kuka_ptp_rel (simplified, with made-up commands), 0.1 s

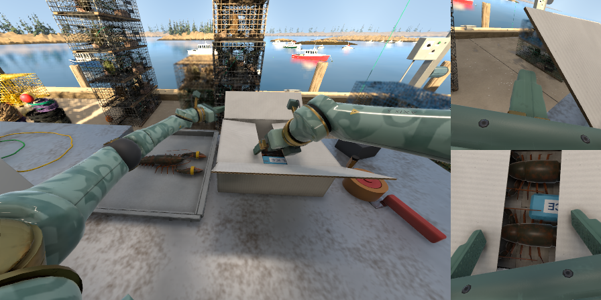R joints 125 3 -109 77 -103 53 22, 651 110 902, 44 40 -80, 69 -73 1, 110. L joints 82 44 -55 45 -35 29 -96, 831 413 914, 93 -36 -5, -36 -93 0, 0. Torso joints 162. Base. Head 31 38. Camera 226 44 1206, 68 40 -61, 51 -86 0

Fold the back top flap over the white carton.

L: PTP_REL {A1 2.57, A2 1.62, A3 -3.75, A4 1.97, A5 -1.39, A6 0.39, A7 4.59}
L: GRIP(0.3)
